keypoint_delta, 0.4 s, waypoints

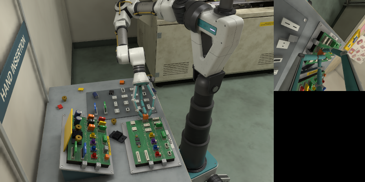R 32 833 889, 12 73 -68, 15 -69 -71, 26, tips 0 19 187, 17 10 200, -17 10 201. Base. Camera 892, 0 61 79, 100 1 0

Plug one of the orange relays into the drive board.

R499506500502488488498509511t500500500i489498497m512499497 B500500500
